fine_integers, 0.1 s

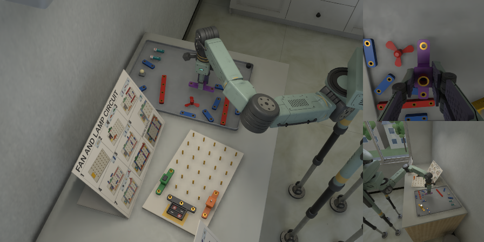R 719 -53 87, 0 0 -100, -2 -100 0, 26. Base. Camera 554 939 1227, 14 -56 -82, -96 -28 3
71937,-5320,8665,31401,-364,40,2618,0,0,0

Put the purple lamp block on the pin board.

70686,-1061,9665,31394,-775,39,1660,-3,4,0
